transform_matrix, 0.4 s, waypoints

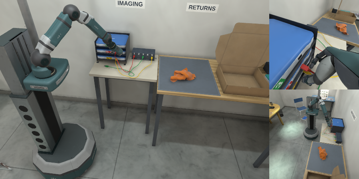R 434 512 905, -30 47 -83, 95 5 -31, 22, tips 20 6 124, 21 45 119, 5 40 64. Base. Camera 738 -952 1740, -7 77 -64, 99 11 2
matrix: 0.102 0.950 -0.296 0.434 0.880 0.052 0.471 0.512 0.463 -0.308 -0.831 0.905; gripper: 0.022; thumb: 0.020 0.006 0.124; index: 0.021 0.045 0.119; middle: 0.005 0.040 0.064
base: 0.000 0.000 0.000

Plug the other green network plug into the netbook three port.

matrix: 0.105 0.951 -0.290 0.438 0.882 0.045 0.470 0.507 0.460 -0.305 -0.834 0.910; gripper: 0.020; thumb: 0.021 0.005 0.124; index: 0.020 0.041 0.116; middle: 0.006 0.041 0.064
base: 0.000 0.000 -0.001
